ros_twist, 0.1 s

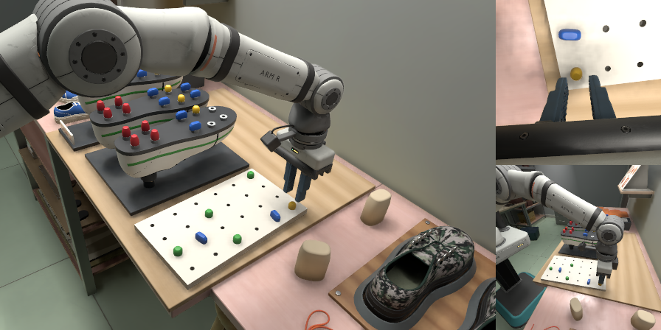R 767 109 70, -1 0 -100, -29 96 0, 24. Camera 407 -384 558, 36 72 -59, 92 -39 9

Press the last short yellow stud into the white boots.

twist: {linear: {x: 0.003, y: 0.000, z: -0.002}, angular: {x: 0.00, y: 0.00, z: 0.00}}
gripper: {position: 0.024}
